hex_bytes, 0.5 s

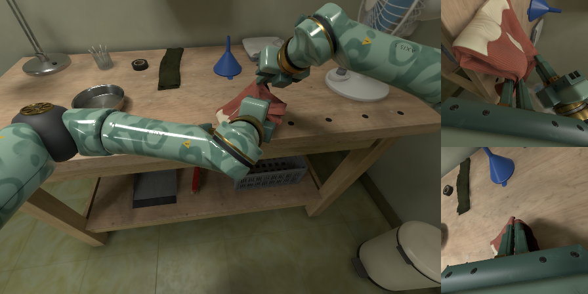R 113 287 476, -27 75 60, 96 26 12, 4. L 96 305 359, 38 37 85, 15 -93 34, 8. Base. Head 0 50. Camera 1279, 0 77 64, 100 0 0

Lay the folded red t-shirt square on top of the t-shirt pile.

82A7C47E2822801819FFF8128337E6800800800F0C800800800800800
